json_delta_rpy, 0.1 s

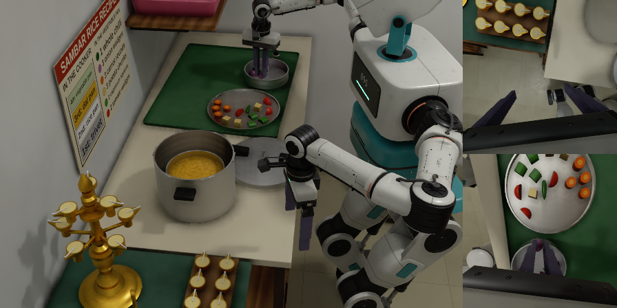R 305 -593 77, 0 0 -100, 84 -54 0, 18. L 390 275 158, 0 0 -100, 0 -100 0, 128. Base. Camera 684 1256 1190, -11 -78 -62, -99 16 -3

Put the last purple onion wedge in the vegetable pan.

{"right": {"position": {"x": -15.7, "y": -20.9, "z": -1.7}, "grip": 0.12}}
